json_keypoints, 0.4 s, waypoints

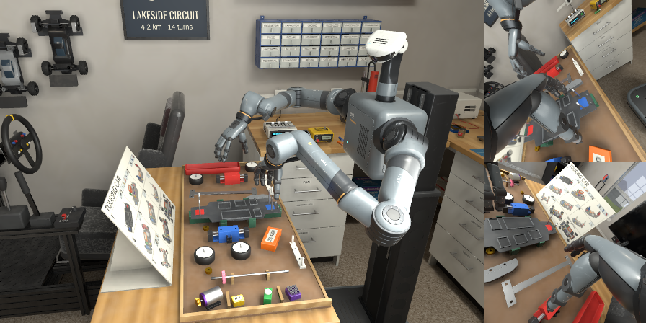R 562 -144 172, -1 0 -100, 85 53 -1, 96, tips 17 -13 122, 29 106 123, 6 107 125, -18 107 121. L 457 101 147, 0 1 -100, -17 99 0, 88, tips 17 6 124, 28 -99 125, 6 -99 125, -17 -99 121. Base. Camera 670 1166 737, -10 -91 -41, -99 10 1
{"right": {"points": [563.4, -144.2, 292.2, 513.4, -175.4, 172.7, 611.5, -113.5, 171.7], "thumb": [16.9, -12.8, 121.9], "index": [29.1, 106.0, 123.5], "middle": [5.6, 107.1, 124.6], "ring": [-18.0, 106.9, 121.0]}, "left": {"points": [456.5, 100.7, 267.4, 447.9, 154.7, 147.6, 466.3, 48.1, 147.1], "thumb": [17.0, 5.6, 123.5], "index": [28.3, -98.8, 124.8], "middle": [5.6, -99.3, 124.5], "ring": [-17.3, -99.1, 121.0]}, "base": [0.0, 0.0, 0.000]}

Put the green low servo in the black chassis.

{"right": {"points": [563.5, -144.3, 292.1, 513.4, -175.4, 172.5, 611.5, -113.5, 171.6], "thumb": [16.8, -12.7, 121.9], "index": [29.1, 105.9, 123.5], "middle": [5.6, 107.0, 124.6], "ring": [-18.0, 106.8, 121.1]}, "left": {"points": [433.6, 52.4, 252.8, 431.0, 106.0, 132.6, 435.6, -2.1, 133.0], "thumb": [17.0, 5.8, 123.5], "index": [28.3, -98.9, 124.8], "middle": [5.6, -98.3, 124.5], "ring": [-17.7, -98.6, 121.1]}}
